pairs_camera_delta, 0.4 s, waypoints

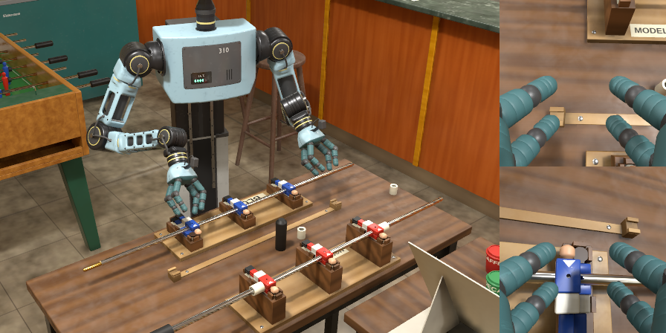R -173 121 1797, 25 93 -27, -76 3 -64, 41, tips 19 -29 131, 19 29 131, -19 29 131, -19 -29 131. L 233 1 1937, 43 89 -17, -79 28 -54, 40, tips 19 28 131, 19 -28 131, -19 -28 131, -19 28 131. Base. Camera 1922, 0 -88 -48

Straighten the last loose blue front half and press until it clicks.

R: position x=+0 y=+5 z=+3 rotation rx=+3.4 ry=+2.5 rz=-4.6 grip=-1 thumb thumb_x=+0 thumb_y=+1 thumb_z=+0 index index_x=+0 index_y=-2 index_z=+0 middle middle_x=+0 middle_y=+0 middle_z=+0 ring ring_x=+0 ring_y=+0 ring_z=+0 | L: position x=+0 y=+0 z=+1 rotation rx=+0.0 ry=-0.1 rz=+0.1 grip=-1 thumb thumb_x=+0 thumb_y=+0 thumb_z=+0 index index_x=+0 index_y=+0 index_z=+0 middle middle_x=+0 middle_y=+0 middle_z=+0 ring ring_x=+0 ring_y=+1 ring_z=+0 | base forward=+0 left=+0 turn_left=+0.0
